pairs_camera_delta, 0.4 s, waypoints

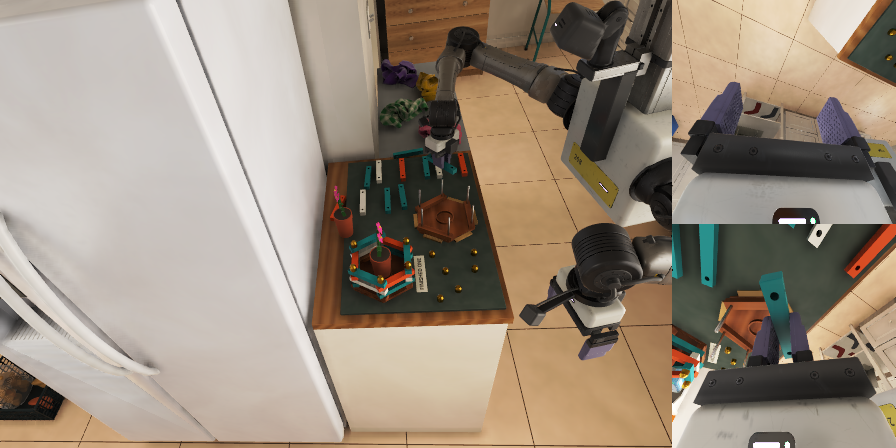R 332 -198 1365, 15 68 72, 78 -52 33, 17. L 397 165 722, 15 68 71, -15 -70 70, 94. Base. Camera 1036, -15 -68 -71

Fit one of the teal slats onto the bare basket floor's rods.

R: position x=+31 y=+38 z=-48 rotation rx=-3.1 ry=-12.6 rz=-13.1 grip=-6 | L: position x=+0 y=+0 z=+0
